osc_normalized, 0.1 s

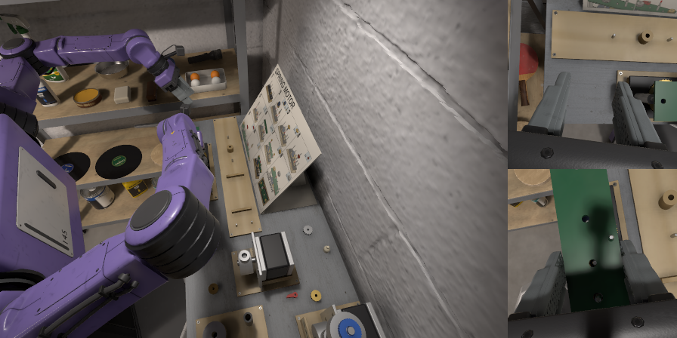R 452 153 131, 16 49 -86, 95 -31 0, 56. L 524 344 188, 45 -22 -87, -43 -90 0, 44. Base. Camera 374 -417 721, 29 54 -79, 87 -49 -2

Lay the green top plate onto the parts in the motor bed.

[0.001, 0.001, -0.016, 0.000, 0.000, 0.000, 0.00, 0.000, 0.000, 0.000, 0.000, 0.000, 0.000, 0.05, 0.000, 0.000, 0.000]
